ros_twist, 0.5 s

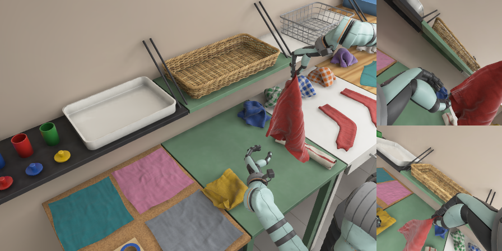R 501 -14 442, 3 26 -97, 100 8 5, 0, tips 11 35 105, 17 40 105, 2 41 106. L 456 137 215, 20 -98 0, -98 -20 0, 30, tips 13 -18 104, 18 -61 105, 4 -61 105. Base. Camera -69 796 1028, 64 -42 -65, -58 -81 -4

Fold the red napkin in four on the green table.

right_twist: {linear: {x: 0.000, y: 0.000, z: 0.000}, angular: {x: 0.00, y: 0.00, z: 0.00}}
right_gripper: {position: 0.000}
right_thumb: {thumb_x: 0.000, thumb_y: 0.000, thumb_z: 0.000}
right_index: {index_x: 0.000, index_y: 0.000, index_z: 0.000}
right_middle: {middle_x: 0.000, middle_y: 0.000, middle_z: 0.000}
left_twist: {linear: {x: 0.000, y: 0.000, z: 0.000}, angular: {x: 0.00, y: 0.00, z: 0.00}}
left_gripper: {position: 0.030}
left_thumb: {thumb_x: 0.000, thumb_y: 0.000, thumb_z: 0.000}
left_index: {index_x: 0.000, index_y: 0.000, index_z: 0.000}
left_middle: {middle_x: 0.000, middle_y: 0.000, middle_z: 0.000}
cmd_vel: {linear: {x: 0.000, y: 0.000}, angular: {z: 0.000}}
